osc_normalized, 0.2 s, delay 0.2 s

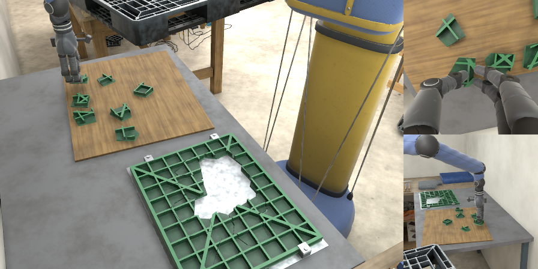R 710 -675 71, 0 0 -100, 67 75 0, 10, tips 0 -17 176, 15 16 178, -15 15 178. Base. Camera 1216 430 754, -55 -52 -65, -68 73 0

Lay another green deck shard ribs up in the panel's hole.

[0.019, 0.218, 0.036, -0.002, 0.001, 0.096, 1.00, 0.000, 0.000, 0.000, 0.000, 0.000, 0.000, 0.000, 0.000, 0.000, 0.000, 0.000, 0.000]
